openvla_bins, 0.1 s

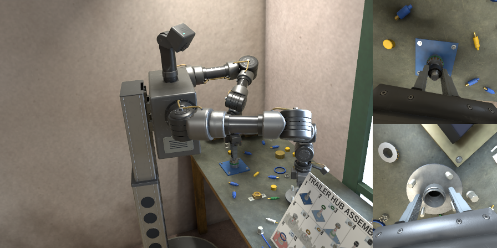R 484 292 1460, 9 90 42, -26 43 -86, 62. L 237 150 1731, 8 90 43, 17 41 -89, 28. Base. Camera 971, -9 -90 -43

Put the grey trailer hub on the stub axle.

128 128 128 128 128 128 145 128 132 130 128 128 128 49 128 128 128
